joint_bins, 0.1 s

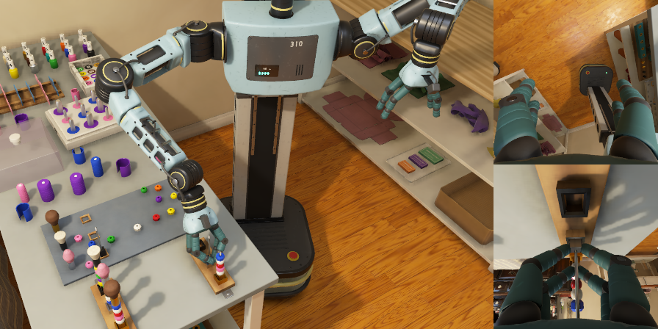R joints 90 56 -117 100 65 -32 -56, 572 -223 53, 51 25 -82, -42 91 1, 11, tips 18 -13 130, 19 14 131, -19 6 128, -19 -7 128. L joints -9 130 31 111 -47 90 -54, 386 277 361, 0 0 -100, 0 -100 0, 112, tips 19 66 131, 19 -66 131, -19 -66 131, -19 66 131. Torso joints 694. Base. Camera 1333 -246 1076, -73 10 -68, 10 99 4

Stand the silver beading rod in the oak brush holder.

128 128 128 128 128 128 128 39 128 126 128 128 130 128 128 130 128 128 126 128 128 128 128 128 128 128 128 255 128 128 128 128 128 128 128 128 128 128 128 128 128 128 128 128
